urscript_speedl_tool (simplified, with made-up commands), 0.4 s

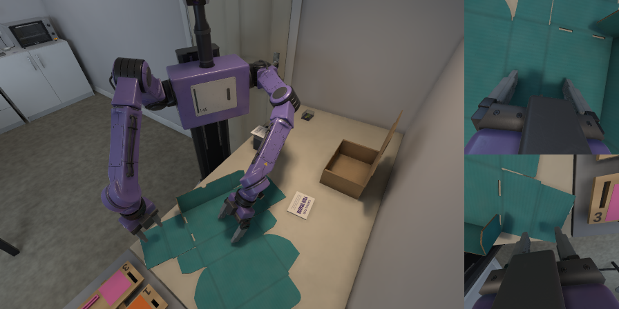R -305 653 359, 5 100 4, -59 6 -80, 52. L -53 705 392, -45 86 -24, -47 0 88, 94. Base. Camera 725, -4 68 74, 100 6 0

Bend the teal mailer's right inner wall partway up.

right: speedl(in_tool([-0.007, 0.069, 0.069, 0.02, 0.02, 0.72]), a=5)
right: rq_move(92)
left: speedl(in_tool([0.000, 0.000, 0.000, 0.00, 0.00, 0.00]), a=5)
left: rq_move(0)
set_base([0.000, 0.000, 0.000])
